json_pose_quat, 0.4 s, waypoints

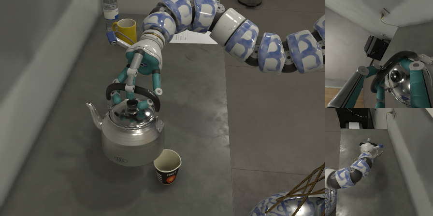R 705 -36 1063, 40 88 -25, -10 -22 -97, 42, tips 0 13 133, 28 24 146, -28 24 146. Camera 689 497 1529, -8 -72 -69, -99 11 0
{"arm": {"position": [0.705, -0.036, 1.063], "rotation": [0.599, -0.771, 0.169, -0.131], "gripper": 0.042, "thumb": [0.000, 0.013, 0.133], "index": [0.028, 0.024, 0.146], "middle": [-0.028, 0.024, 0.146]}}

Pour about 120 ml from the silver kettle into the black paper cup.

{"arm": {"position": [0.615, -0.002, 1.063], "rotation": [0.605, -0.772, 0.156, -0.121], "gripper": 0.048, "thumb": [0.000, 0.016, 0.130], "index": [0.034, 0.019, 0.146], "middle": [-0.034, 0.019, 0.146]}}
